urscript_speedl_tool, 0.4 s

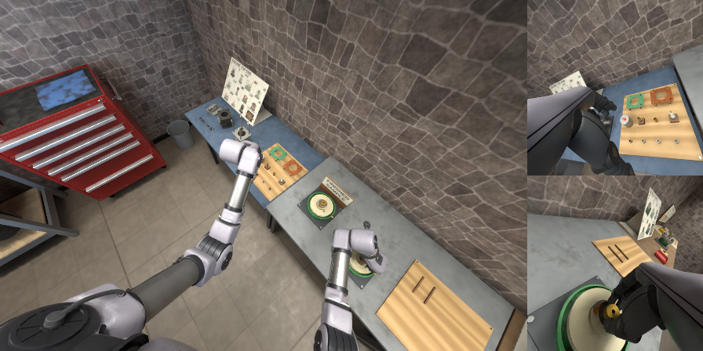R 435 820 51, 0 100 1, 85 1 -53, 19, tips 14 29 124, 22 63 125, 5 63 125, -12 43 56, -28 40 51. L -48 654 431, 0 100 0, -36 0 -93, 96, tips 15 12 123, 26 -105 124, 5 -106 125, -16 -106 122, -40 -102 103. Base. Camera 897, 0 88 48, 100 0 0

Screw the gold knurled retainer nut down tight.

speedl(in_tool([0.000, 0.002, -0.001, -0.01, 0.00, 1.42]), a=5) # right
rq_move(245) # right
set_thumb([0.002, 0.003, -0.002]) # right
set_index([0.000, 0.000, 0.000]) # right
set_middle([0.000, 0.000, 0.000]) # right
set_ring([0.000, 0.000, 0.000]) # right
set_little([0.000, 0.000, 0.000]) # right
speedl(in_tool([0.000, 0.000, 0.000, 0.00, 0.00, 0.00]), a=5) # left
rq_move(0) # left
set_thumb([0.000, 0.000, 0.000]) # left
set_index([0.000, 0.000, 0.000]) # left
set_middle([0.000, 0.000, 0.000]) # left
set_ring([0.000, 0.000, 0.000]) # left
set_little([0.000, 0.000, 0.000]) # left
set_base([0.000, 0.000, 0.000])
